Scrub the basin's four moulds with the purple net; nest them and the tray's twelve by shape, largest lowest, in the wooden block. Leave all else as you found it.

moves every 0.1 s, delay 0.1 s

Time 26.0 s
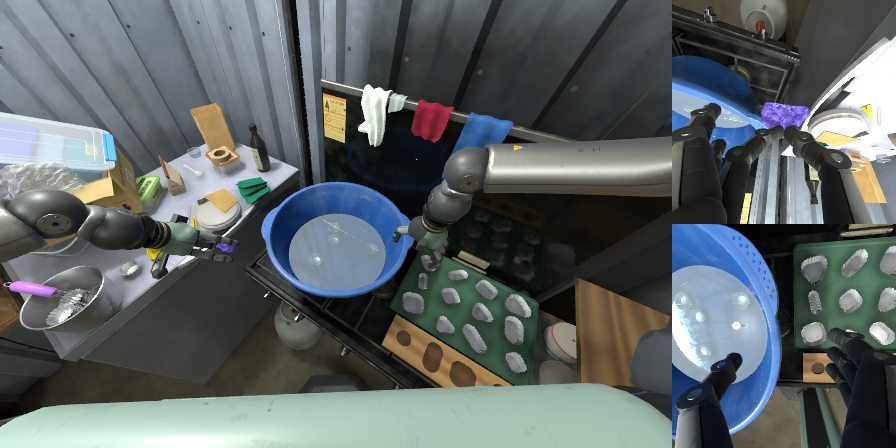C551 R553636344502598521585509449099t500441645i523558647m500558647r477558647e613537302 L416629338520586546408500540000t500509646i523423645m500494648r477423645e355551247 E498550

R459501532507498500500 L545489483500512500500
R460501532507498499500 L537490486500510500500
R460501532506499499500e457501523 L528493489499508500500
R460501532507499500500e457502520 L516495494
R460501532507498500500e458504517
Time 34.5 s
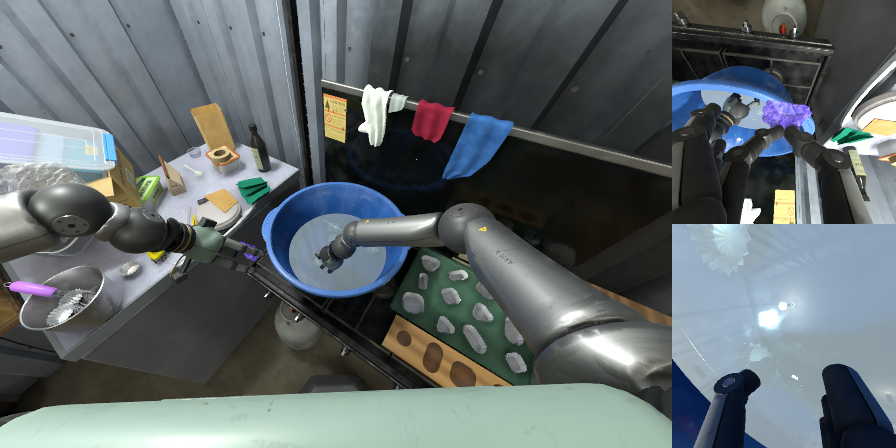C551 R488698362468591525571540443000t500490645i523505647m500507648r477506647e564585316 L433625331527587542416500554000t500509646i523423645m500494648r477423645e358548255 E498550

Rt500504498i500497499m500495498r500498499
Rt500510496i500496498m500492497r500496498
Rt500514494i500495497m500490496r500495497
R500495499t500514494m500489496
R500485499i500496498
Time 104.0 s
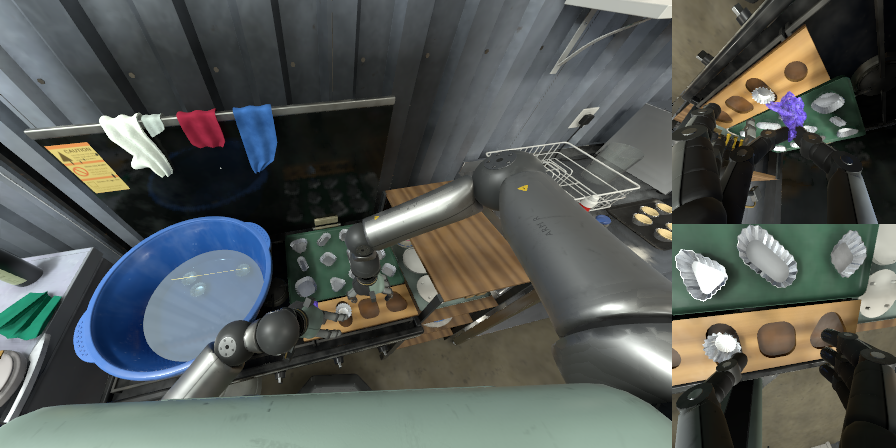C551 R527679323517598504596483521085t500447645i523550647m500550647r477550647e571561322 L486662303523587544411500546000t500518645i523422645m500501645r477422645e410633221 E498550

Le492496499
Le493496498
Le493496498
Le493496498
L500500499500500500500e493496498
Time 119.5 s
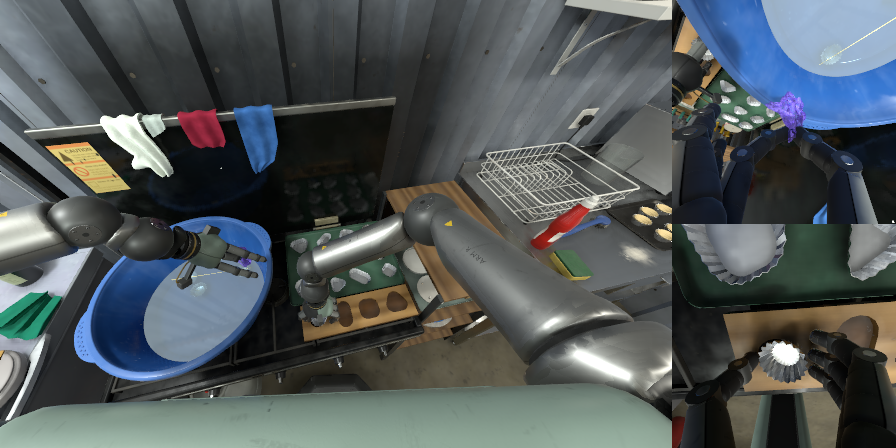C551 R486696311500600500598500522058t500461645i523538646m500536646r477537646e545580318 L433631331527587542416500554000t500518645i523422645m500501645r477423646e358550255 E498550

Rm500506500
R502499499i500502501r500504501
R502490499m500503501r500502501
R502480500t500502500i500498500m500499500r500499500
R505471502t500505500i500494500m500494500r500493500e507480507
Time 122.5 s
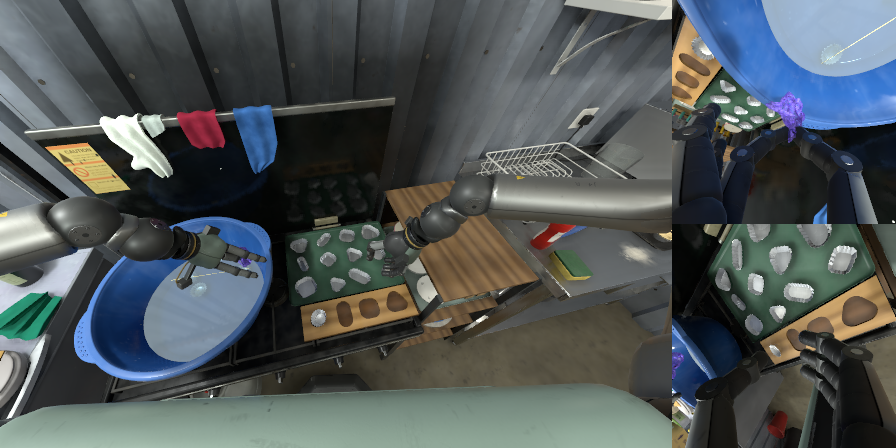C551 R531640332461591512587540472036t500472645i523525647m500526646r477526647e623550295 L433631331527587542416500554000t500518645i523422645m500501645r477423646e357549255 E498550

hold
hold
hold
hold
hold
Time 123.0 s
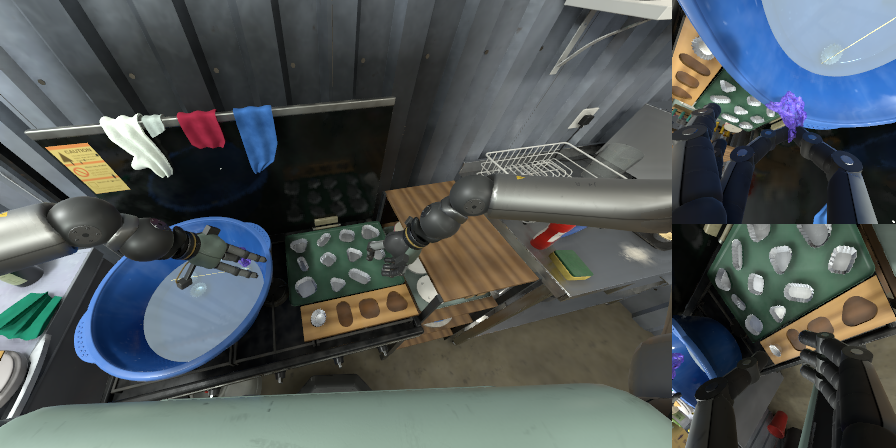C551 R531640332461591512587540472036t500472645i523525647m500526646r477526647e623550295 L433631331527587542416500554000t500518645i523422645m500501645r477423646e357549255 E498550

hold
hold
hold
hold
R494507496500497497500t500499500i500502500m500501500r500501500
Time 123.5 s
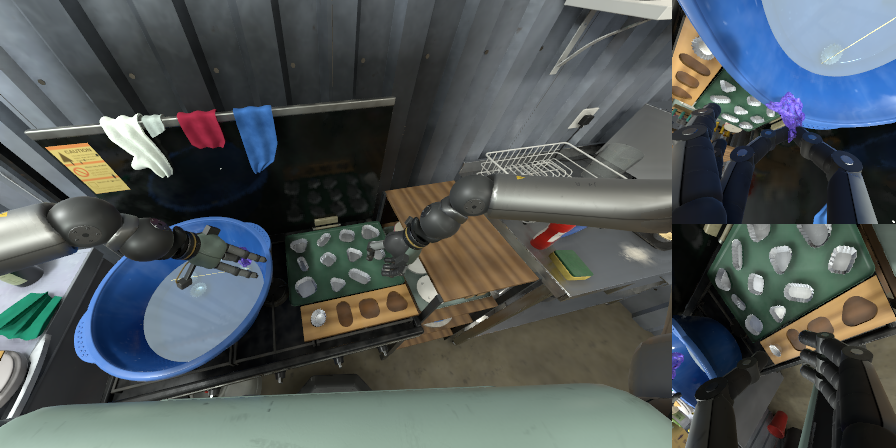C551 R531640332461591512587540472036t500472645i523525647m500526646r477526647e623550295 L433631331527587542416500554000t500518645i523422645m500501645r477423646e357549255 E498550

R486516491500493493500t500495500i500505500m500505500r500505500
R477525487500490488500t500492500i500509500m500508500r500508500e457501538
R471530485500488486500t500489500i500511500m500510500r500510500e444504544
R469533483500487484500t500488500i500511500m500511500r500511500e434509542
R469535481499486484500t500488500i500512500m500512500r500512500e427511537
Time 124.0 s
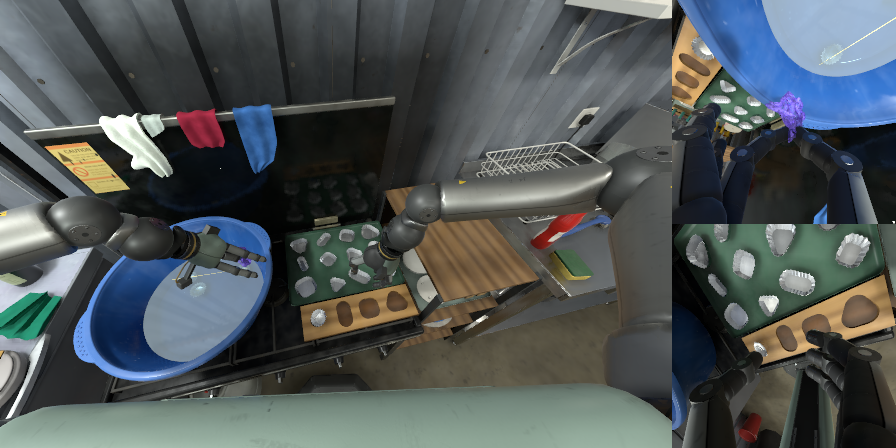C551 R520652326477597507596524486053t500464645i523535647m500535647r477535647e607551309 L433631331527587542416500554000t500518645i523422645m500501645r477423646e357549255 E498550

R469535481499486484500t500487500i500512500m500512500r500512500
R469535481500486484500t500489500i500510500m500510500r500510500
R469535481500486484500
R470533483500487485500
R475526486500489488500
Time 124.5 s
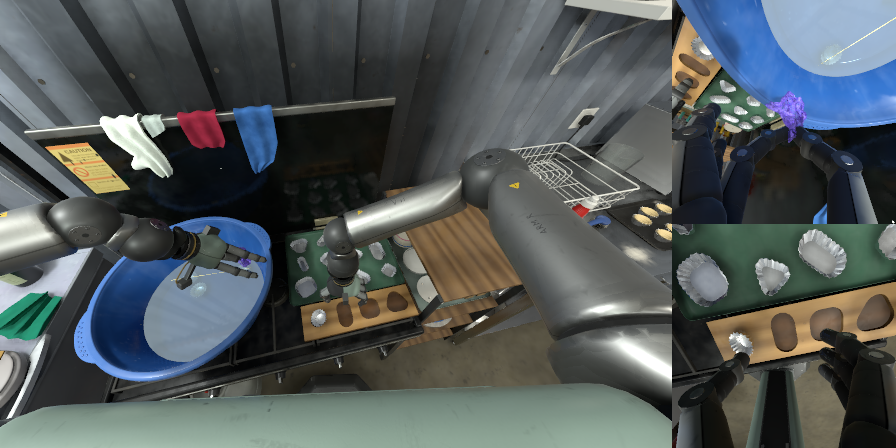C551 R503674316509600503599491514083t500449645i523550647m500550647r477549647e557563322 L433631331527587542416500554000t500518645i523422645m500501645r477423646e358549255 E498550

R483519489500492491500r500501500
R492510493
R499503497501499499500
hold
hold
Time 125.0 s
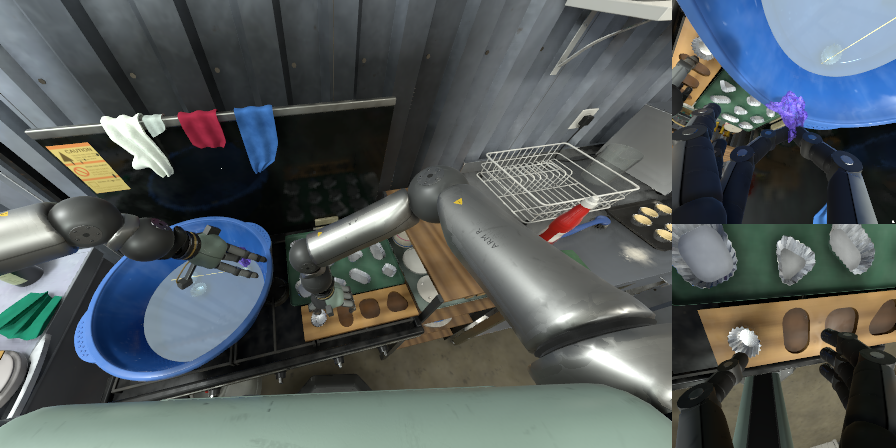C551 R498679313517598504596482521084t500448645i523550647m500550647r477550647e544567321 L433631331527587542416500554000t500518645i523422645m500501645r477423646e358549255 E498550

hold
hold
hold
hold
hold
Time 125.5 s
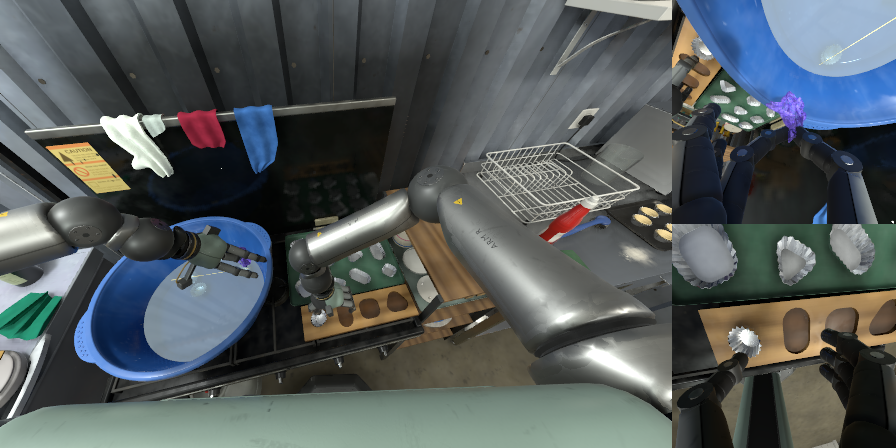C551 R498679313517598504596483521084t500448645i523550647m500550647r477550647e545567321 L433631331527587542416500554000t500518645i523422645m500501645r477423646e358549255 E498550

hold
hold
hold
hold
hold
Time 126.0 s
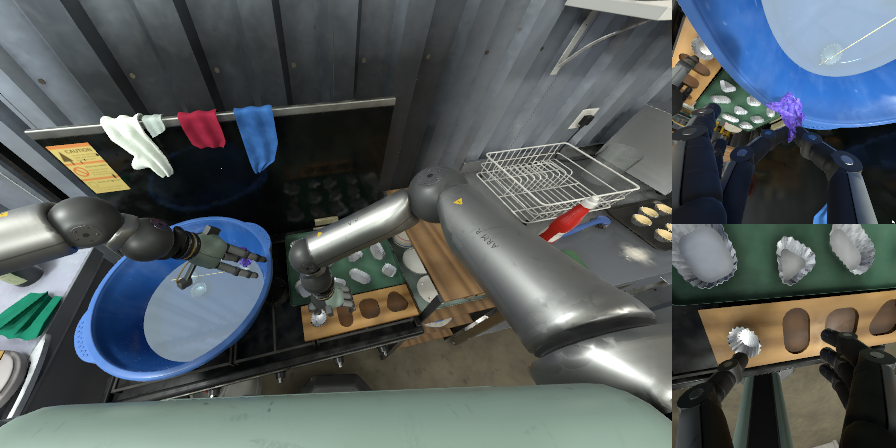C551 R498679313517598504596483521084t500448645i523550647m500550647r477550647e545567321 L433631331527587542416500554000t500518645i523422645m500501645r477423646e358549255 E498550

hold
hold
hold
R500508499
R500518499
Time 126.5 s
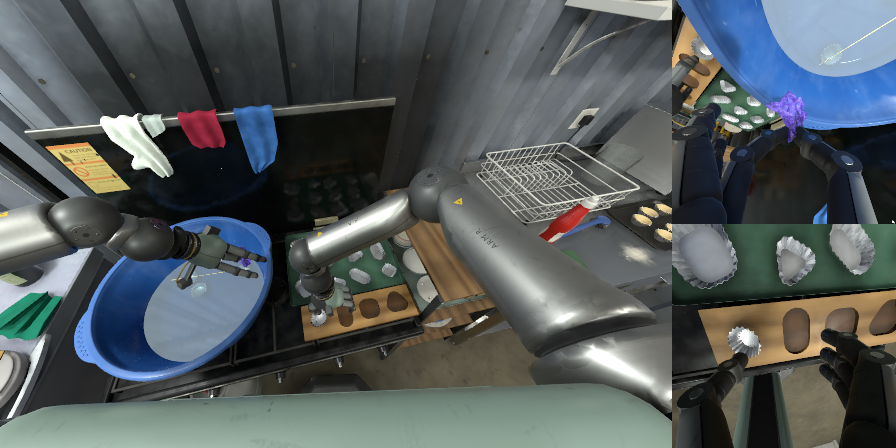C551 R498681313517598504596483521084t500448645i523550647m500550647r477550647e544568320 L433631331527587542416500554000t500518645i523422645m500501645r477423646e358549255 E498550

R501523498
R501524498
R501520499
R500515499
R498511498
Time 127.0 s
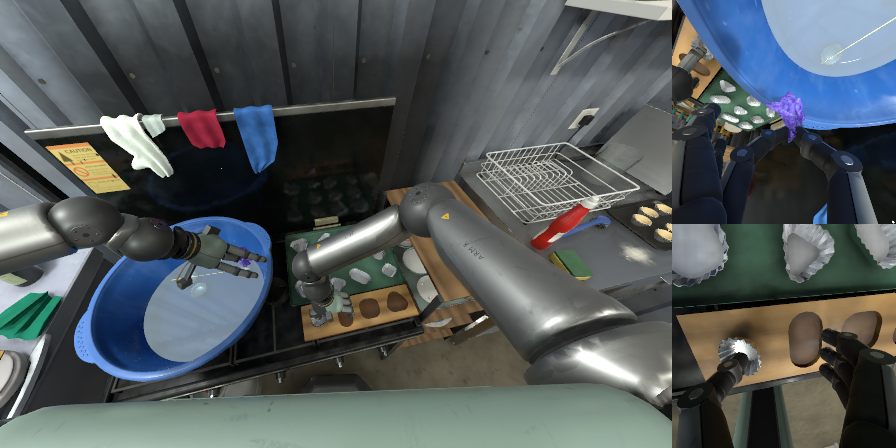C551 R498692313517598504596482521084t500448645i523550647m500550647r477550647e542575318 L433631331527587542416500554000t500518645i523422645m500501645r477423646e358549255 E498550

R496508497
R494504497
R493502497
R493501496
R493500496
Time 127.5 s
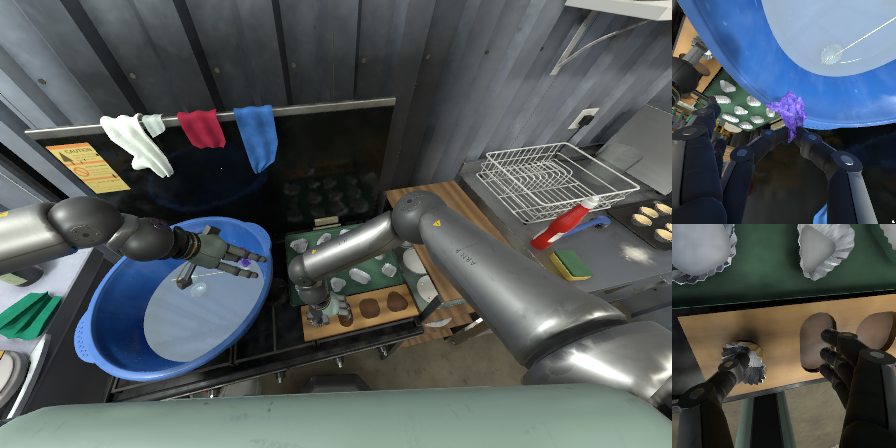C551 R495695312517598504596482521081t500451645i523550647m500550647r477550647e539578317 L433631331527587542416500554000t500518645i523422645m500501645r477423646e358549255 E498550

R499497498t500495500
R506493500t500494500
R508487502
R506480501t500499500
R504473500
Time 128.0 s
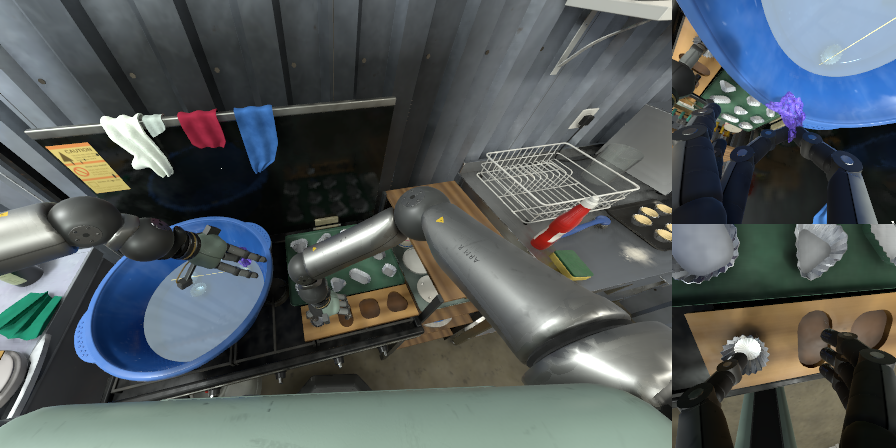C551 R496690312517598504596483521085t500447645i523550647m500550647r477550647e541574318 L433631331527587542416500554000t500518645i523422645m500501645r477423646e358549255 E498550

R503470500
R502471500
R502476499
R502487499
R501495500
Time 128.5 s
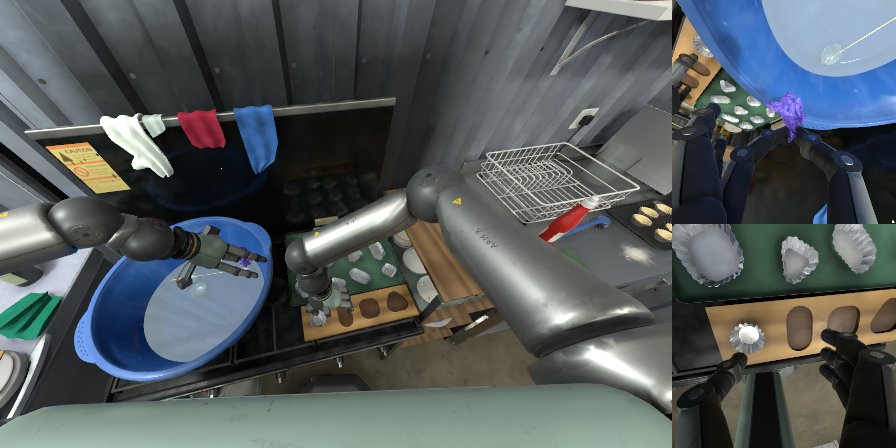C551 R496677312517599504596483521085t500447645i523550647m500550647r477550647e544567321 L433631331527587542416500554000t500518645i523422645m500501645r477423646e358549255 E498550

hold
hold
hold
hold
hold
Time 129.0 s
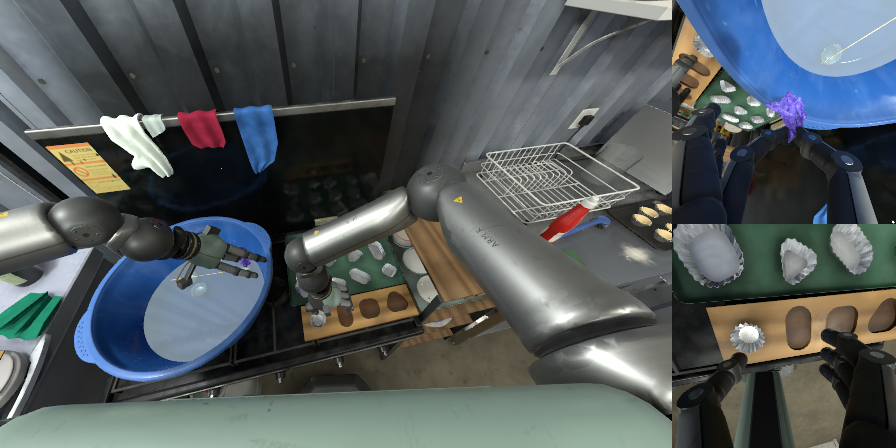C551 R496677312517598504596483521085t500447645i523550647m500550647r477550647e544566321 L433631331527587542416500554000t500518645i523422645m500501645r477423646e358549255 E498550

hold
hold
R509492503500503503500t500502500m500499500r500499500
R517484507500506507500t500506500i500496500m500495500r500496500
R526475512500510512500t500509500i500493500m500492500r500492500
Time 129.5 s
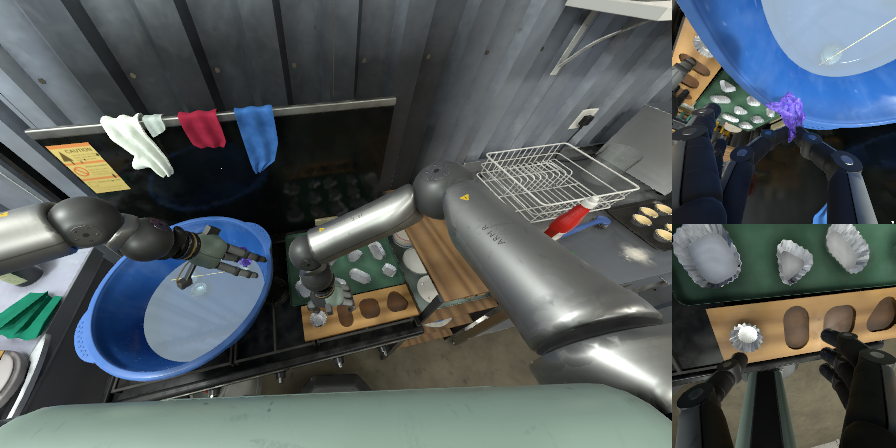C551 R500674314513599504598487517082t500449645i523549647m500549647r477549647e552564322 L433631331527587542416500554000t500518645i523422645m500501645r477423646e358549255 E498550

R531469515500512515500t500511500i500490500m500489500r500490500
R533466517501513516500t500509500i500489500m500489500r500489500
R534466517501514516500i500489500m500489500r500489500
R533466516500514516500t500506500i500488500m500489500r500488500
R533466517500514516500t500508500i500489500m500494500r500489500
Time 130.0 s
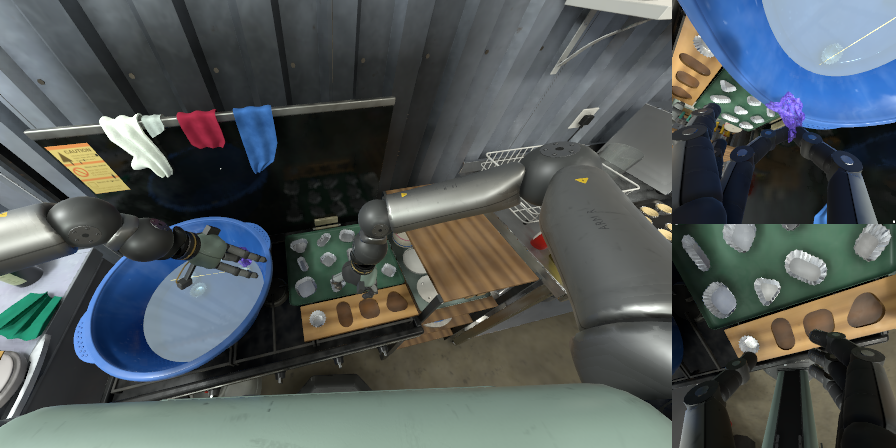C551 R516656323485599505598516493055t500460645i523534647m500533647r477533647e593554316 L433631331527587542416500554000t500518645i523422645m500501645r477423646e357549255 E498550

R534467517500514516500t500510500i500495500m500495500r500495500e568488461
R533468516501513515500t500501500m500499500
R527474513501511513500t500504499i500496499m500495499r500497499
R519481509500508509500t500502500i500498500m500498500r500498500
R510490505500504505500t500505500i500498500m500498500
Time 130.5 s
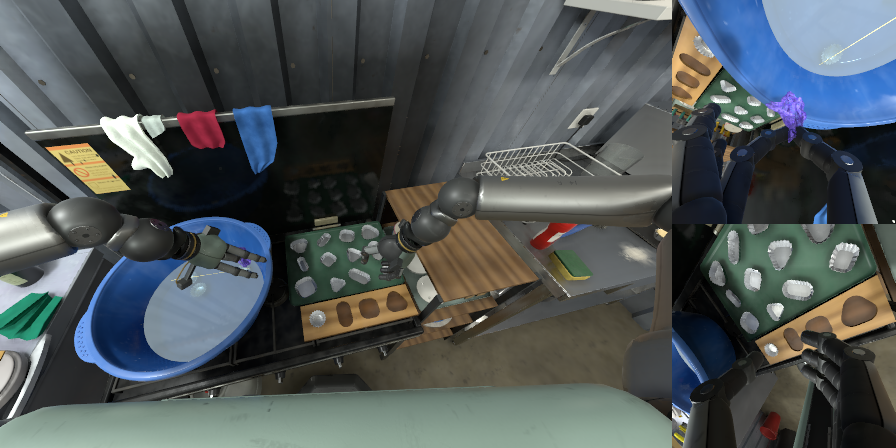C551 R529642331463592512588538474043t500467645i523527647m500527646r477527647e619550299 L433631331527587542416500554000t500518645i523422645m500501645r477423646e357549255 E498550

R503496502t500501500
Rt500506498i500497499m500497499r500497499
Rt500502500i500500499m500499500r500500499
Rt500502500i500499500r500499500
Ri500501501r500501501 B500500502
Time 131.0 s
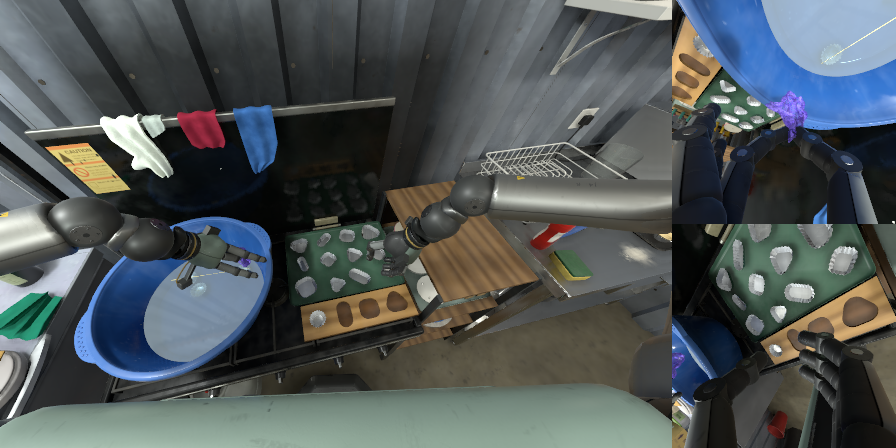C551 R531640332461591513587541472036t500472645i523525646m500526646r477525646e624550294 L433631331527587542416500554000t500518645i523422645m500501645r477423646e357549255 E498550

B500500510
Ri500501500r500501500 B500500522
B500499534
B500499545
B500499555
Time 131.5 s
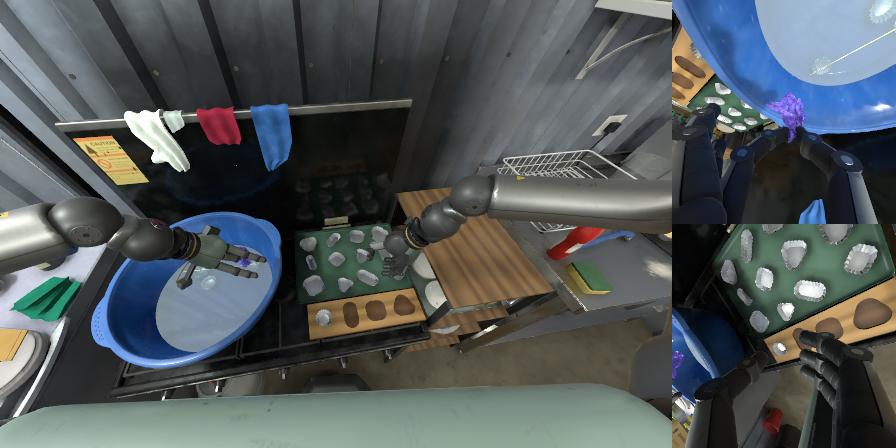C551 R531640332461591513587541472036t500472645i523526647m500526646r477526647e625550292 L433631331527587542416500554000t500518645i523422645m500501645r477423646e358549258 E498550

B500500563
B500500569
B500499574
B500499578
B500499577
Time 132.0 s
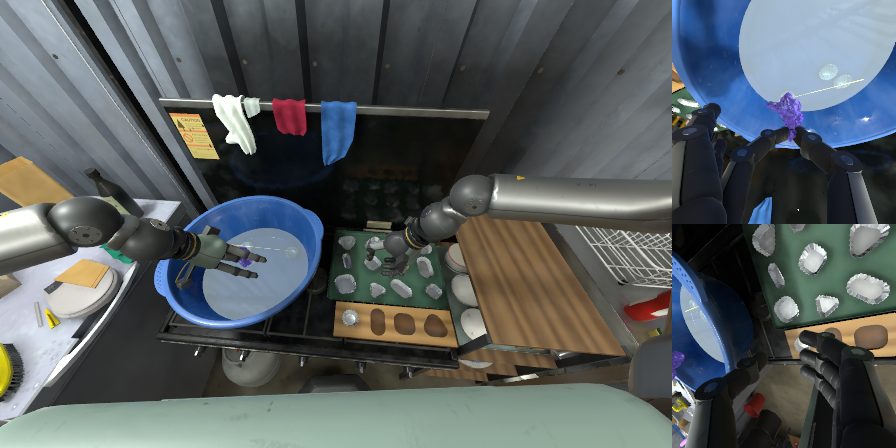C551 R531640332461591513587541472036t500472645i523526647m500526646r477526647e626550291 L433631331527587542416500554000t500518645i523422645m500501645r477423646e358549259 E498550

B500499576
B500499573
B500499569
B500499562
B500500553
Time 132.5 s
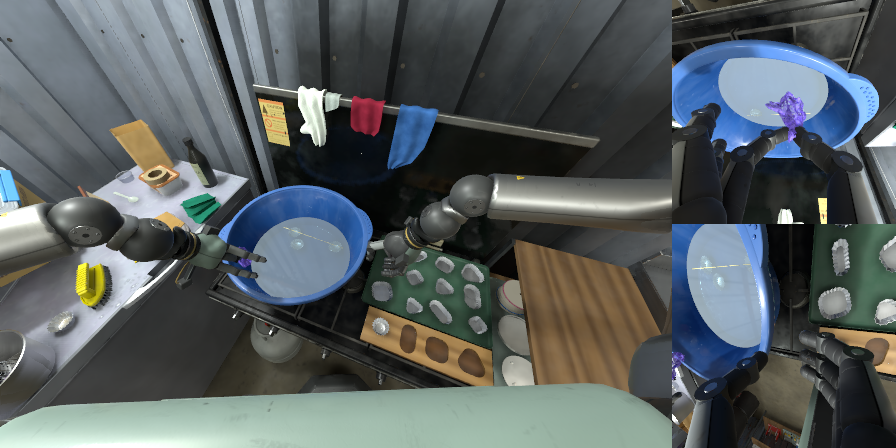C551 R531640332461591512587541472036t500472645i523526647m500526646r477526647e625550292 L433631331527587542416500554000t500518645i523422645m500501645r477423646e358549258 E498550

B500500543
B500500532
B500499520
B500500508
hold
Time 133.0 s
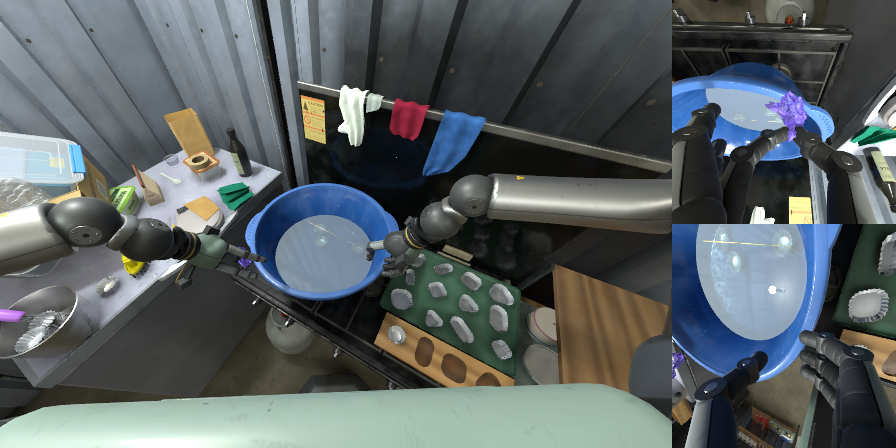C551 R531640332461591513587541472036t500472645i523526647m500526646r477526647e624550294 L433631331527587542416500554000t500518645i523422645m500501645r477423646e358549256 E498550

hold
hold
hold
hold
R500499500
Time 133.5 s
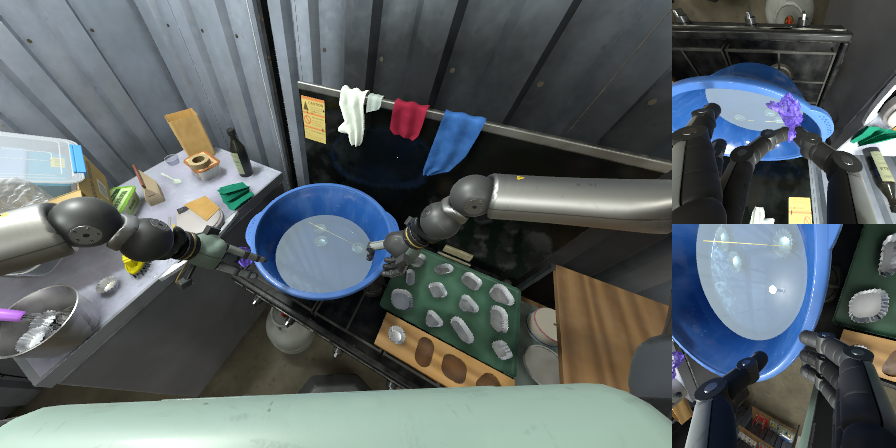C551 R531640332461591513587541472036t500472645i523526647m500526646r477526647e623550295 L433631331527587542416500554000t500518645i523422645m500501645r477423646e357549255 E498550

R495500508500502500500
R488501517500505500500
R480502527500507500500
R475503535500509500500
R472503540501510500500
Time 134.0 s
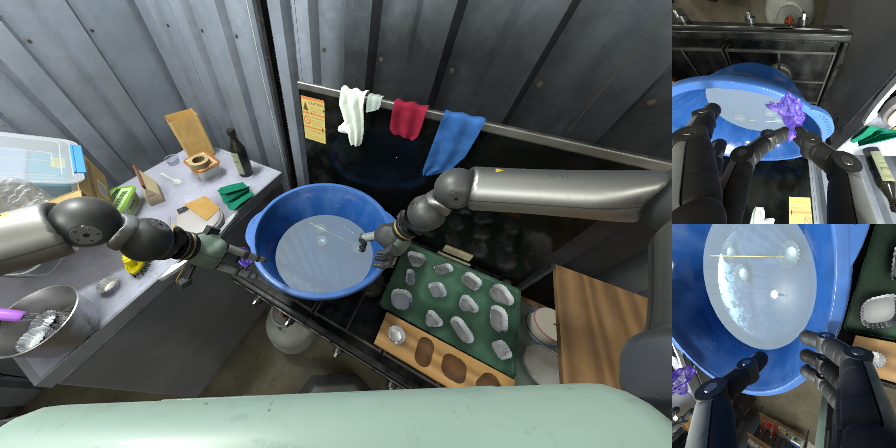C551 R524641342462591515584541465036t500472645i523526647m500526646r477526647e618551300 L433631331527587542416500554000t500518645i523422645m500501645r477423646e357549255 E498550

R472503540501511500500
R472507539501512500500e461504525
R473514537501511500500
R476523534501507500500
R480532530
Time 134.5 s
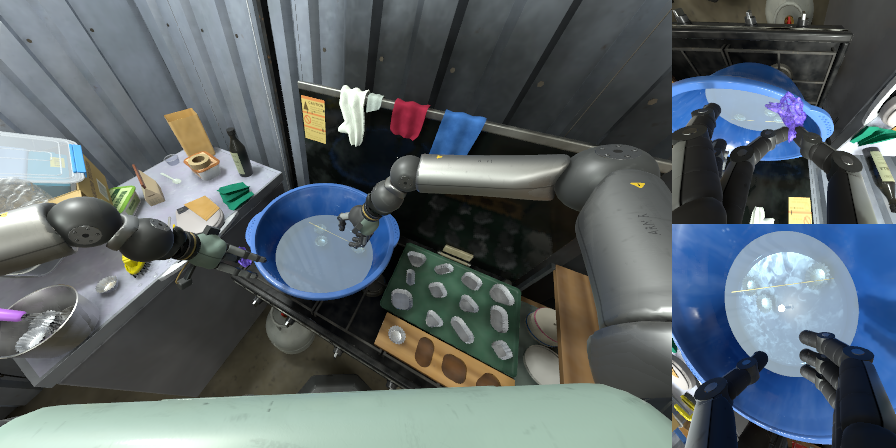C551 R509646363466591522576541449036t500472645i523526647m500526646r477526647e598553314 L433631331527587542416500554000t500518645i523422645m500501645r477423646e357549255 E498550

R485539524
R488543519
R489544517
R490542516
R492534512
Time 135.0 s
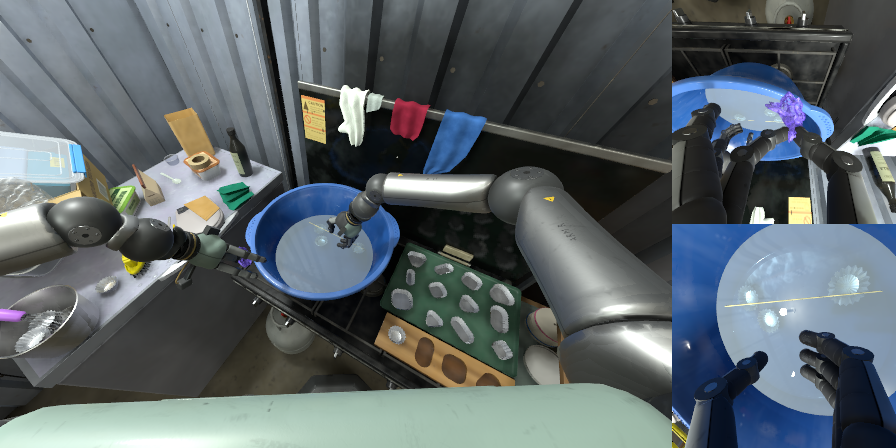C551 R501669376466591523575541448036t500472645i523526647m500526646r477526647e581567319 L433631331527587542416500554000t500518645i523422645m500501645r477423646e357549255 E498550

R495524508
R498512504
hold
hold
hold
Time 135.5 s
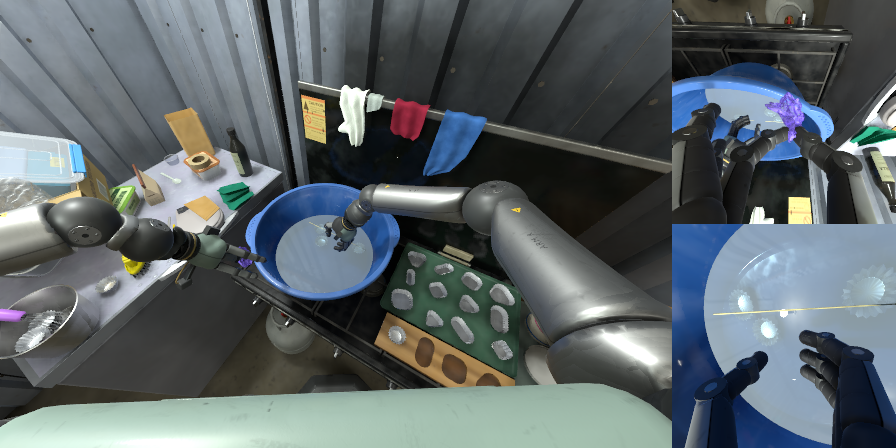C551 R499678379466591523575541448036t500472645i523526647m500526646r477526647e572574319 L433631331527587542416500554000t500518645i523422645m500501645r477423646e357549255 E498550

hold
hold
hold
hold
hold
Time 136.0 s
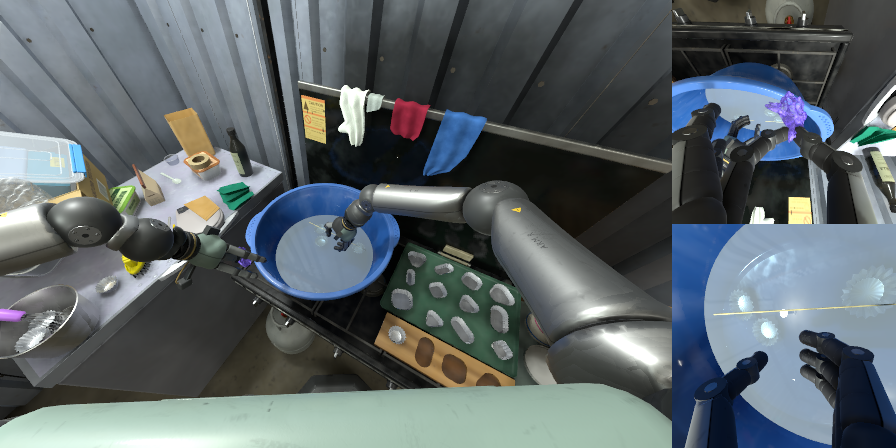C551 R499678379466591523575541448036t500472645i523526647m500526646r477526647e573574319 L433631331527587542416500554000t500518645i523422645m500501645r477423646e357549255 E498550

R499503500i500499500r500499500
R497506502t500504500i500496500m500496500r500496500
R497508502i500495500m500495500r500495500
R497508502t500504500i500495500r500495500
R497508502t500504500i500495500m500495500r500495500
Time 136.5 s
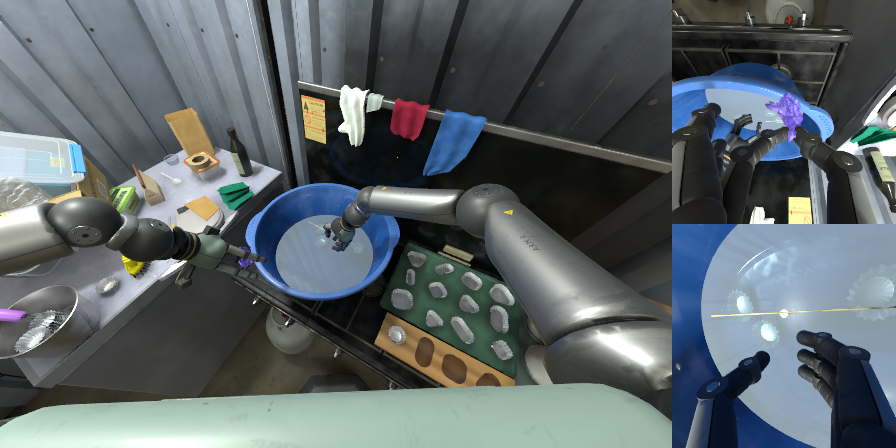C551 R497681380466591523575541448029t500475645i523522647m500522646r477522647e569576319 L433631331527587542416500554000t500518645i523422645m500501645r477423646e357549255 E498550

R497508502t500504500i500495500m500495500r500495500
R497508502t500504500
R497508502t500501500i500499500m500499500r500499500
R496511502t500504499i500498499m500498499r500498499
R495514503t500501500i500499500m500499500r500499500
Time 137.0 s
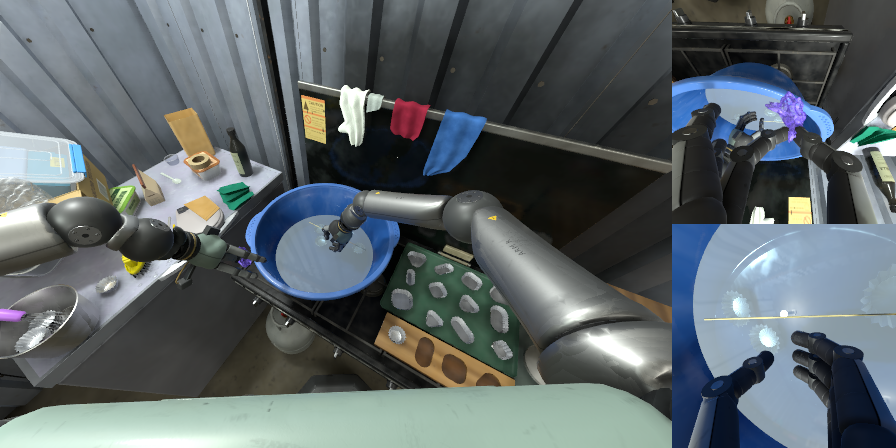C551 R495686382466591523575541448021t500479645i523517647m500517646r477517647e565579318 L433631331527587542416500554000t500518645i523422645m500501645r477423646e357549255 E498550

R494516504
R493518504t500504499i500497500m500498500r500497500
R494516503t500509497i500495499m500495499r500495499
R495514503t500499500i500501500m500501500r500501500
R497512503t500498501
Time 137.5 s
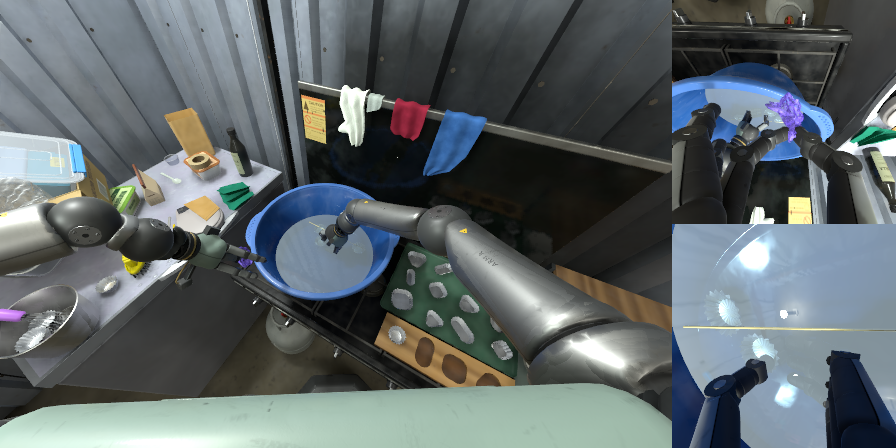C551 R492695384466591523575541448011t500485643i523513646m500514646r477514646e553586316 L433631331527587542416500554000t500518645i523422645m500501645r477423646e358549255 E498550

R498510500m500503501
R499505499
R501501499t500499501
Ri500502501
Rm500502501r500502501
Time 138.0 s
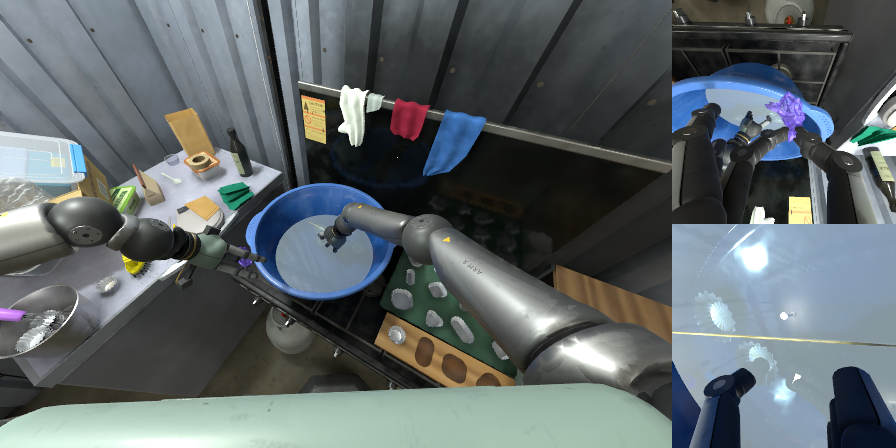C551 R490698386466591523575541448016t500481645i523515646m500515646r477516646e546590314 L433631331527587542416500554000t500518645i523422645m500501645r477423646e358549255 E498550

hold
Ri500503501m500503501r500503501
hold
Ri500503501m500503501
Ri500503501m500503501
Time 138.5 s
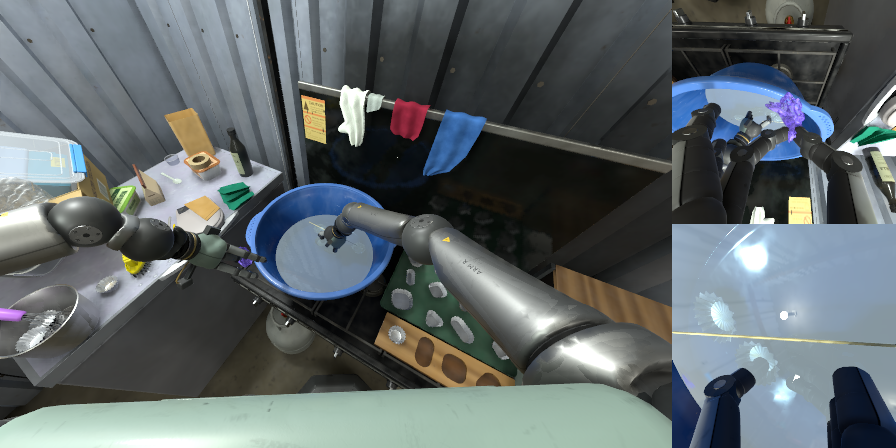C551 R490698386466591523575541448017t500481645i523516646m500516646r477516646e546590313 L433631331527587542416500554000t500518645i523422645m500501645r477423646e358549255 E498550

Rr500503501
Ri500503501m500504501
R501500498r500504502
R501499498t500502500i500501501m500501501r500501501
Rt500505500i500496500m500496500r500496500
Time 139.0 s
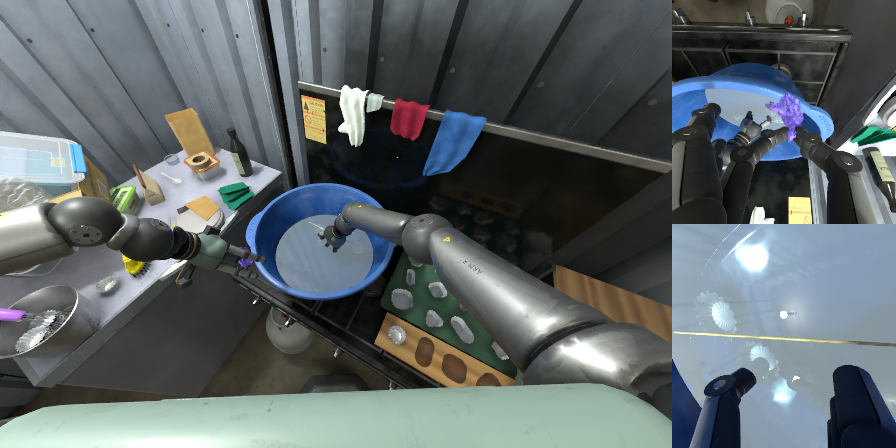C551 R490698386466591523575541448018t500481645i523517647m500517647r477517647e546590314 L433631331527587542416500554000t500518645i523422645m500501645r477423646e358549255 E498550

Rt500505500i500495500r500495500
Rt500505500i500495500m500495500r500495500
Rt500505500i500495500m500495500r500495500
Rt500505500i500495500m500495500r500495500
Rt500505500i500495500m500495500r500495500
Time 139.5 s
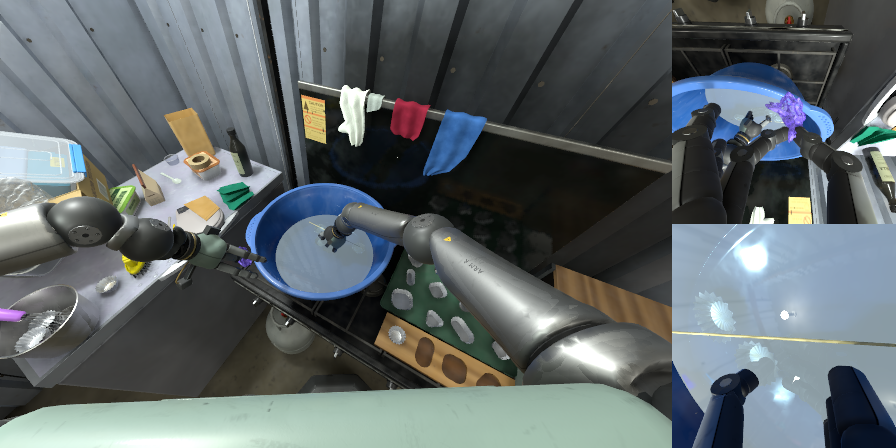C551 R490698385466591523575541448006t500488645i523510647m500511647r477510647e546590313 L433631331527587542416500554000t500518645i523422645m500501645r477423646e358549255 E498550

Rt500505500i500495500m500495500r500495500
R502497498t500501500i500495500m500498500r500495500
R502489498i500495500m500500499r500495500
R502480499i500495500m500500499r500495500
R501471498t500507498i500498499m500496499r500498499
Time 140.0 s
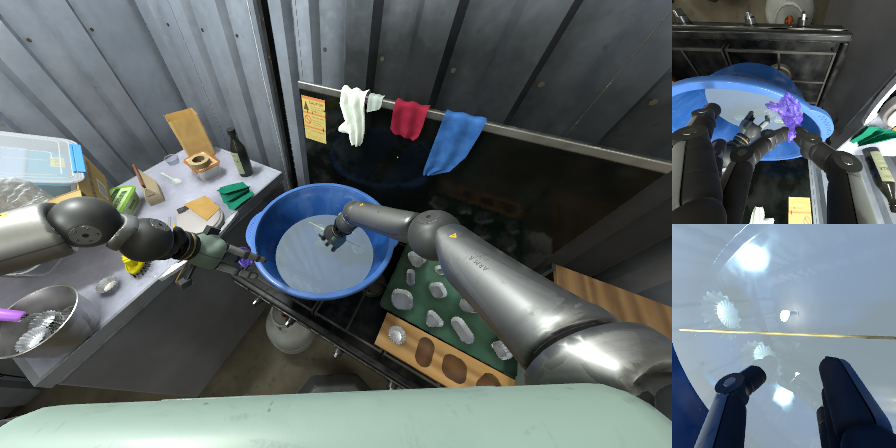C551 R491695385466591523575541448001t500490645i523503647m500509647r477503647e549588314 L433631331527587542416500554000t500518645i523422645m500501645r477423646e358549255 E498550

R500466496499501501500t500511495i500497498m500493498r500497498
R498461493495503505500t500515493i500496497m500490497r500496497
R495459489490506509500
R494458486485509513500
R492460483483510515500
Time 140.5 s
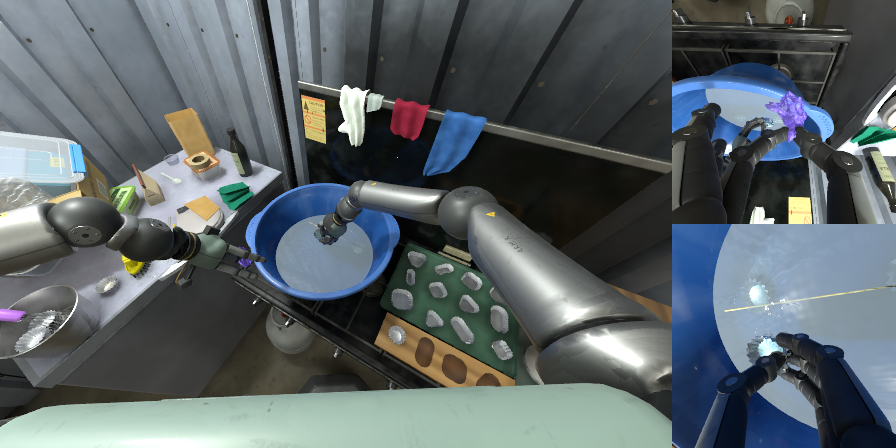C551 R488674381457589514565541437000t500493644i523500645m500509647r477501646e565576319 L433631331527587542416500554000t500518645i523422645m500501645r477423646e358549255 E498550

R494468486483510515500
R495478489483510516500
R497485491480511518500
R498488492477513521500
R499489492475515523500
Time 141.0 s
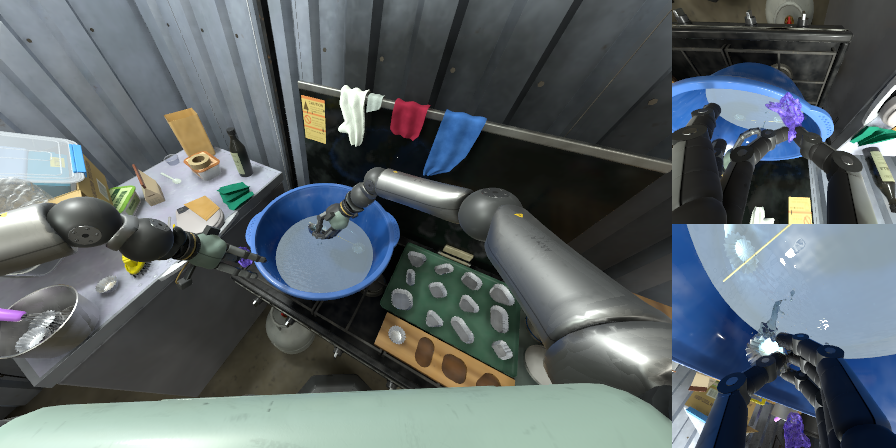C551 R485662375435576498541533415000t500493644i523500645m500509647r477501646e572578318 L433631331527587542416500554000t500518645i523422645m500501645r477423646e357549255 E498550

R499489492475515523500
R498489491476514523500
R498491492478513520500
R499495494487508513500
R499495497497502504500
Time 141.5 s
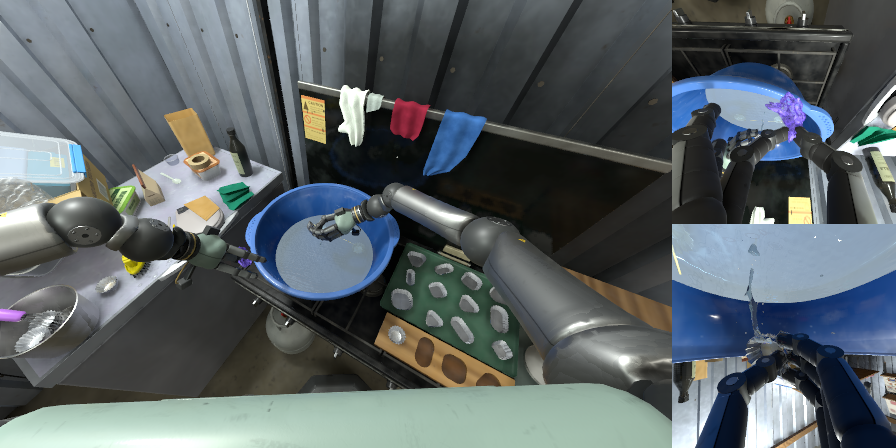C551 R483656372410543492509502400000t500493644i523500645m500509647r477501646e576591312 L433631331527587542416500554000t500518645i523422645m500501645r477423646e357549255 E498550

R500489499508494495500
R501482499517487489500
R502477498524482484500
R505477495526480482500
R509478491523481484500
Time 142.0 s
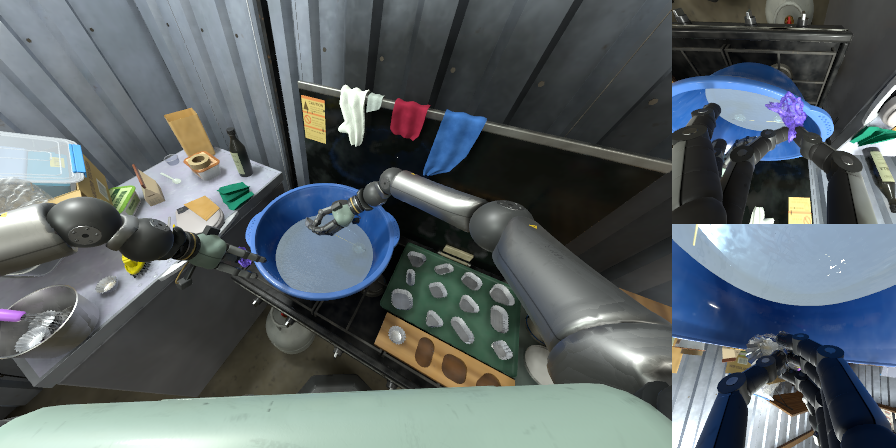C551 R483649371420559489530524408000t500493644i523500645m500509647r477501646e578583315 L433631331527587542416500554000t500518645i523422645m500501645r477423646e357549255 E498550

R515482486519484487500
R524487480516488489500
R532492473513490491500
R537495469512490492500
R539495467512490492500
